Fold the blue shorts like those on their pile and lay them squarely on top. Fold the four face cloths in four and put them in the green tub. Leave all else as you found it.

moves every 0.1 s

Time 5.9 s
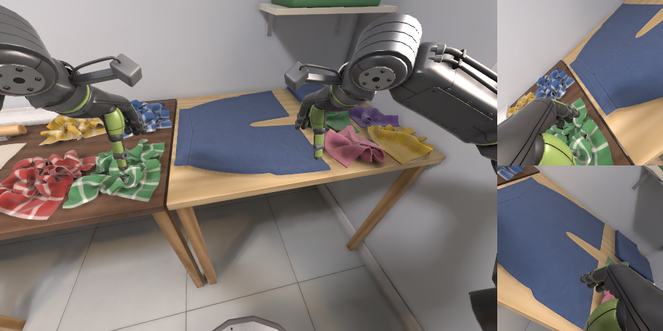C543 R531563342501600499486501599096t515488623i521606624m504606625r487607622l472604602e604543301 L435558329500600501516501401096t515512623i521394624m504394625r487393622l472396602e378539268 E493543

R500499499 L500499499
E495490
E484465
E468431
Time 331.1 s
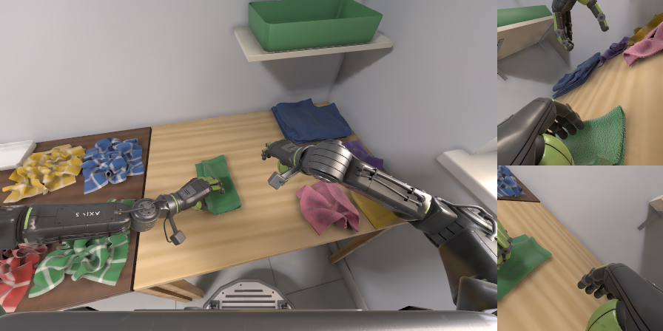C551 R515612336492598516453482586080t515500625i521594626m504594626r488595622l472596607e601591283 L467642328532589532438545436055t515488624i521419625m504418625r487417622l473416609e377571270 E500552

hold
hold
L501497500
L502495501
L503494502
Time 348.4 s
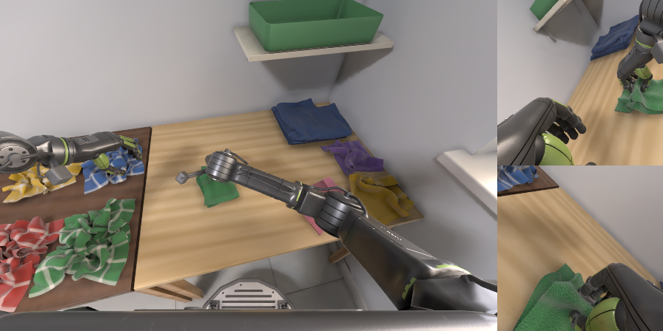C551 R468638346500600504465497594006t517541622i520563626m504561626r487557622l472557609e549600296 L413602332511598518449521417040t515481625i521426626m504426625r487426622l472424609e365550236 E500552

R501480500m501490496l500499500
R500480500
R500481499r500498499
R501481499i500482493
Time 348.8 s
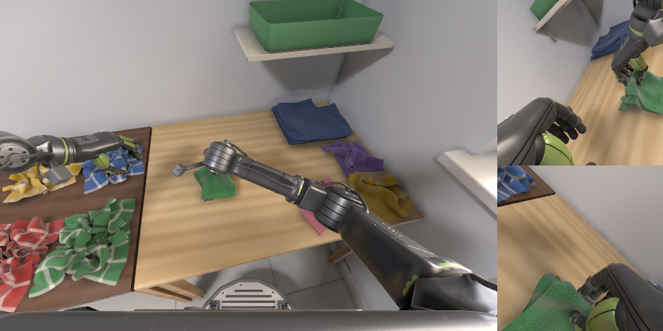C551 R468630346500600504465497594006t517541622i521563626m504561626r487556622l472557609e549598298 L413602332511598518449521417040t515481625i521426626m504426625r487426622l472424609e365550236 E500552

R501480499
R500480499e498490507
R500481499t501521491
R501481499
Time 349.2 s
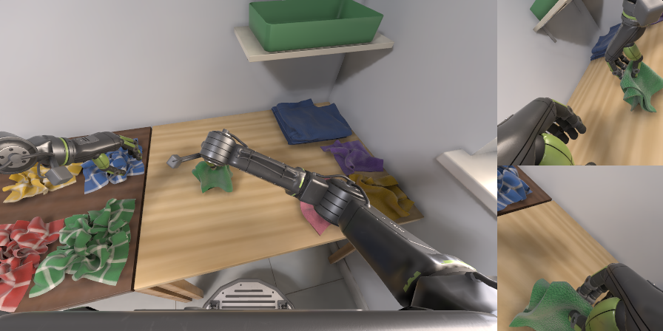C551 R468622346500600504465497594006t518541622i522562626m505561626r487556622l472556609e549595300 L413602332511598518449521417040t515481625i521426626m504426625r487426622l472424609e365550236 E500552

R501481498
R501481499m500490496
R501484499i498481493
R501489499
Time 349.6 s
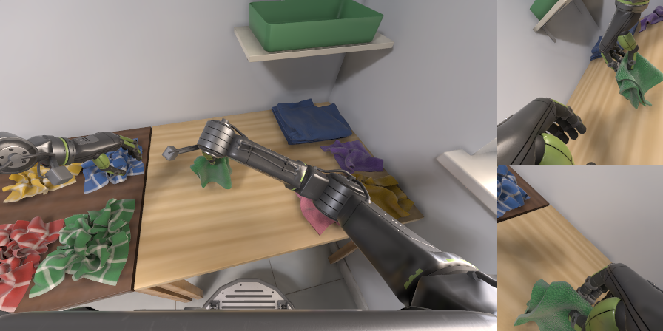C551 R468616346500600503465497594006t518541622i521563626m504561626r487556622l472556609e548592302 L413602332511598518449521417040t515481625i521426626m504426625r487426622l472424609e365550236 E500552

R501493499t501521490l500499500
Rr500498500
hold
hold
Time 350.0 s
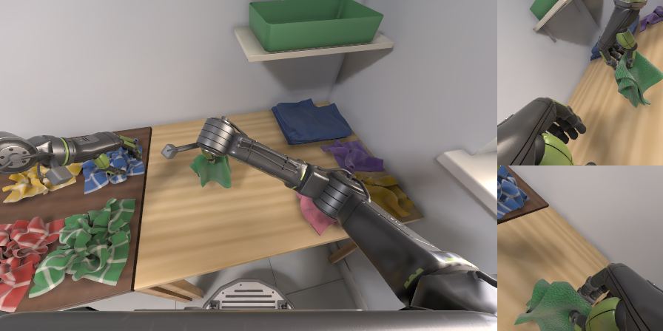C551 R468615346500600503465497594006t517541622i520563626m504561626r487555622l472556609e548591302 L413602332511598518449521417040t515481625i521426626m504426625r487426622l472424609e365550236 E500552

hold
Rm500490496
hold
hold
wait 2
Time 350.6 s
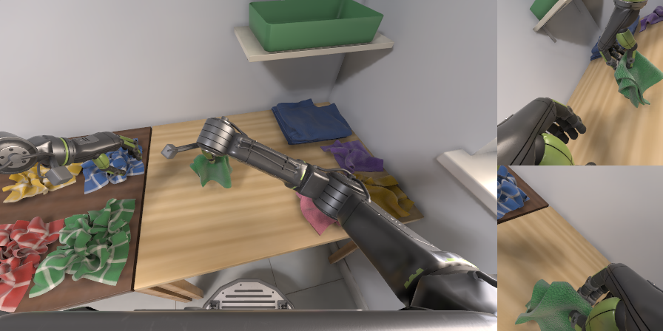C551 R468615346500600503465497594006t517541622i520563626m503561626r487555622l472556609e548591302 L413602332511598518449521417040t515481625i521426626m504426625r487426622l472424609e365550236 E500552

hold
hold
hold
R505492501503500501500
R509484502505500502500
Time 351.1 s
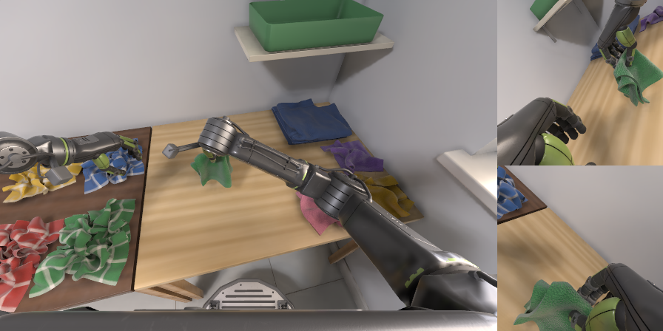C551 R469613347500600506465494593006t517541622i520563626m503561626r487555622l472556609e548591302 L413602332511598518449521417040t515481625i521426626m504426625r487426622l472424609e365550236 E500552

R514475504507500503500
R517469505508499503500
R519467505509499504500
R519467505509500504500t501521490m501489495e520491505
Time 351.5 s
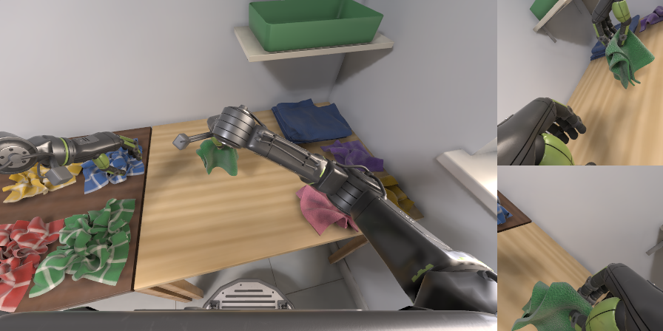C551 R475600350494598518465481592005t517542622i520563626m503561626r487555622l472556609e555589304 L413602332511598518449521417040t515481625i521426626m504426625r487426622l472424609e365550236 E500552

R519467506509500504500
R520467506509499504500
R520468505510499503500
R520468505509500503500
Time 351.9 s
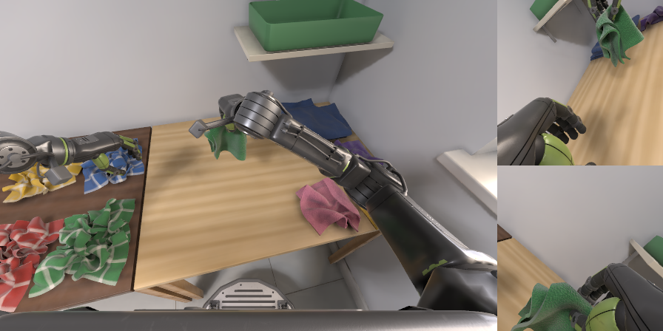C551 R483586353488594532465466588005t517542622i520563626m504561626r487555622l472556609e564586305 L413602332511598518449521417040t515481625i521426626m504426625r487426622l472424609e365550236 E500552

R520468505508501503500
R520468505507501503500
R521468505506501502500
R521469505505502501500
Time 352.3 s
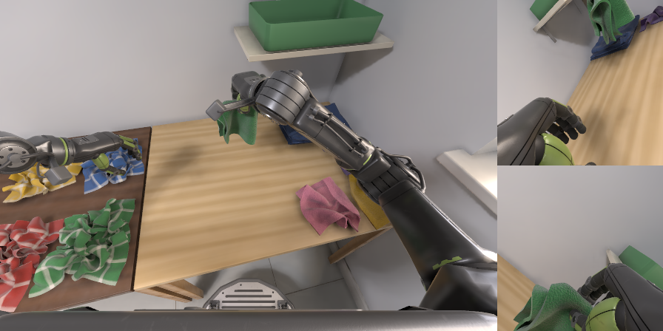C551 R492572357485590541468457585005t517543621i520563626m504561626r487555622l472556609e570582306 L413602332511598518449521417040t515481625i521426626m504426625r487426622l472424609e365550236 E500552

R521469505505502501500
R521468505506502502500e513486502
R521468505506502502500e513485502
R521468505506502502500e511485502
